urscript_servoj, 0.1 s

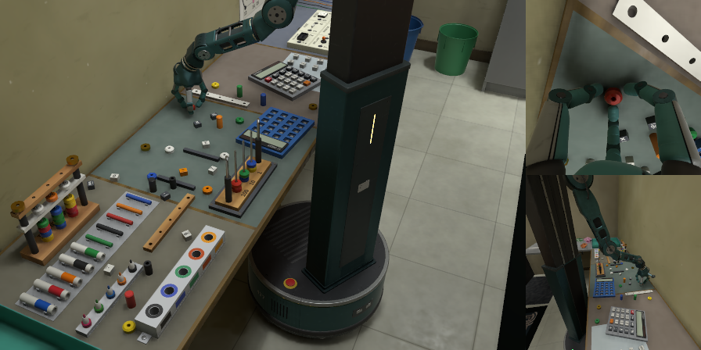R joints -46 14 52 -20 -29 -151, 382 282 15, 0 0 -100, -86 -51 0, 37, tips 0 -27 152, 23 13 152, -23 13 152. Torso joints 829. Base. Camera -1043 999 1008, 63 -45 -63, -58 -82 0
servoj([-0.7966, 0.2514, 0.9120, -0.3541, -0.5118, -2.6283])
rq_move(192)
set_thumb([0.000, -0.027, 0.152])
set_index([0.023, 0.013, 0.152])
set_middle([-0.023, 0.013, 0.152])
set_torso([0.829])
set_base([0.000, 0.000, 0.0000])

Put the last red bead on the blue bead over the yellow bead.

servoj([-0.7968, 0.2509, 0.9122, -0.3550, -0.5115, -2.6277])
rq_move(202)
set_thumb([0.000, -0.023, 0.152])
set_index([0.019, 0.011, 0.152])
set_middle([-0.020, 0.011, 0.152])
